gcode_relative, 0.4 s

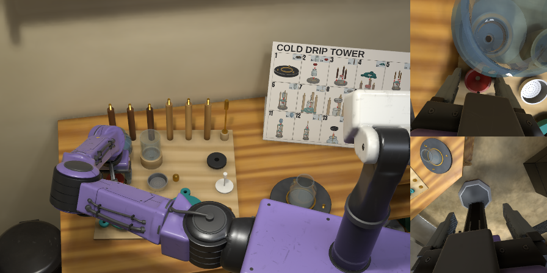R 342 -108 409, 0 0 -100, 0 -100 0, 94. L 427 614 29, 19 6 -98, 30 -95 0, 68. Base. Camera -529 100 1377, 65 17 -74, 28 -96 2

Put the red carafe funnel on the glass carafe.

T2 G91 G1 X0.0 Y0.0 Z0.0 A0.2 B-0.1 C0.0 S68.4
